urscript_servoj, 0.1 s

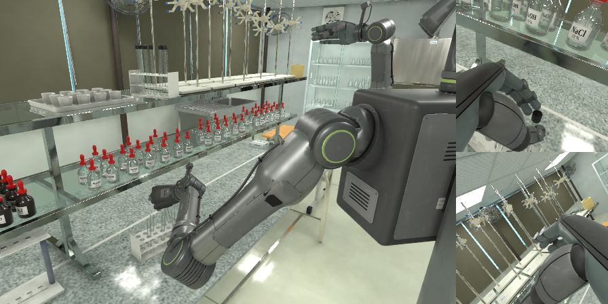R joints 75 10 108 20 -88 85, 725 8 861, 44 87 -24, 89 -38 25, 114, tips 18 -13 147, 25 124 148, 5 125 149, -15 125 145, -33 123 122. L joints 2 42 101 -3 -63 117, 626 631 211, 73 -6 -68, -9 -100 -2, 25, tips 19 -34 148, 28 -77 150, 8 -77 149, -12 -48 78, -26 -47 71. Torso joints 907. Camera -455 572 793, 93 -17 -33, -17 -99 2
servoj([1.3159, 0.1754, 1.8825, 0.3506, -1.5335, 1.4797]) # right
rq_move(0) # right
set_thumb([0.018, -0.013, 0.147]) # right
set_index([0.025, 0.124, 0.148]) # right
set_middle([0.005, 0.125, 0.149]) # right
set_ring([-0.015, 0.125, 0.145]) # right
set_little([-0.033, 0.123, 0.122]) # right
servoj([0.0294, 0.7414, 1.7706, -0.0516, -1.0941, 2.0433]) # left
rq_move(199) # left
set_thumb([0.019, -0.034, 0.148]) # left
set_index([0.028, -0.077, 0.150]) # left
set_middle([0.008, -0.077, 0.149]) # left
set_ring([-0.012, -0.048, 0.078]) # left
set_little([-0.026, -0.047, 0.071]) # left
set_torso([0.907])

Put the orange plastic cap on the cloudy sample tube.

servoj([1.3152, 0.1753, 1.8837, 0.3503, -1.5340, 1.4796]) # right
servoj([0.0193, 0.7662, 1.8054, -0.0326, -1.1202, 2.0529]) # left
set_middle([0.008, -0.077, 0.150]) # left
set_little([-0.025, -0.047, 0.071]) # left
